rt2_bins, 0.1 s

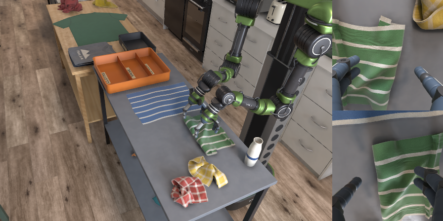R 484 -8 88, 0 0 -100, -100 5 0, 94, tips 0 -56 146, 12 55 147, -12 55 147. L 496 141 88, 0 0 -100, 100 1 0, 98, tips 0 58 146, 12 -58 147, -12 -57 147. Base. Camera 1150 924 1083, -35 -67 -65, -90 42 5

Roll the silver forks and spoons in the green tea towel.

0 129 128 123 128 128 128 74 128 131 128 128 124 128 128 124 128 128 128 123 128 128 128 67 128 123 128 128 132 128 128 132 127 128 128 128
